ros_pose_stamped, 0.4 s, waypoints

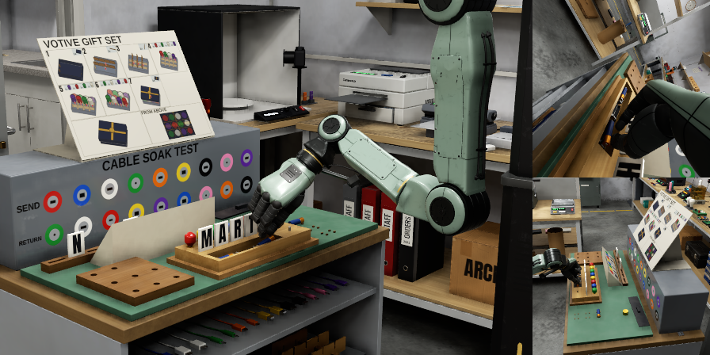R 471 30 73, 46 -4 -89, 15 99 3, 0, tips 19 42 148, 22 69 149, 8 53 88, -14 49 78. Base. Camera -462 1568 627, 51 -83 -24, -85 -52 1
pose: {position: {x: 0.4714, y: 0.0301, z: 0.0727}, orientation: {x: 0.077, y: 0.969, z: -0.001, w: 0.236}}
gripper: {position: 0.0002}
thumb: {thumb_x: 0.0195, thumb_y: 0.0416, thumb_z: 0.1480}
index: {index_x: 0.0217, index_y: 0.0690, index_z: 0.1492}
middle: {middle_x: 0.0080, middle_y: 0.0527, middle_z: 0.0878}
ring: {ring_x: -0.0135, ring_y: 0.0485, ring_z: 0.0781}
base: {forward: 0.0000, left: 0.0000, turn_left: 0.000}

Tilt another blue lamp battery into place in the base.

pose: {position: {x: 0.4730, y: 0.0303, z: 0.0536}, orientation: {x: 0.077, y: 0.969, z: -0.001, w: 0.236}}
gripper: {position: 0.0055}
thumb: {thumb_x: 0.0200, thumb_y: 0.0380, thumb_z: 0.1494}
index: {index_x: 0.0213, index_y: 0.0735, index_z: 0.1496}
middle: {middle_x: 0.0077, middle_y: 0.0527, middle_z: 0.0900}
ring: {ring_x: -0.0138, ring_y: 0.0485, ring_z: 0.0802}
base: {forward: -0.0001, left: 0.0000, turn_left: 0.000}
